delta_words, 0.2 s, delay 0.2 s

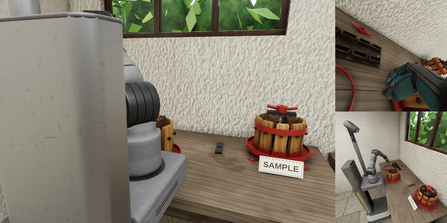R -268 316 940, -10 99 -7, 82 12 56, 16, tips 13 25 105, 20 54 105, 5 53 105. Base. Camera 444, 0 26 97, 100 0 0

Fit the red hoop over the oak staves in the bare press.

R left 41 down 58 away 15 tipnear 3 cw 31 tipleft 9t500500500i500500500m500500500 B500500500
